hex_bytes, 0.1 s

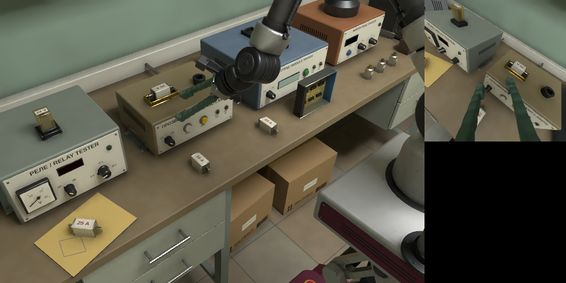R -79 577 804, -66 66 37, 12 -40 91, 51. Camera 776, -1 66 75, 100 1 0

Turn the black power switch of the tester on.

7CD79F83A7227AD827788
